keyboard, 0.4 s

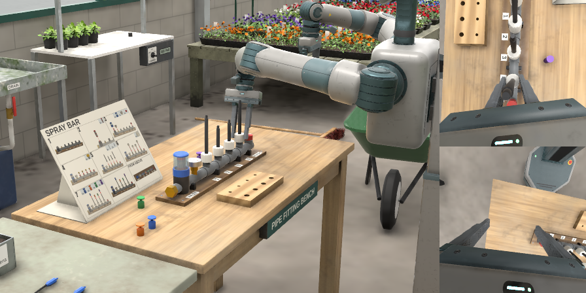R 343 572 2602, 0 100 0, -44 0 -90, 128. L 75 742 2424, -10 96 -28, -95 0 32, 37. Base. Camera 842, 0 31 95, 100 0 0

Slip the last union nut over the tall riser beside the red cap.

L> r1 s1 e47 x10
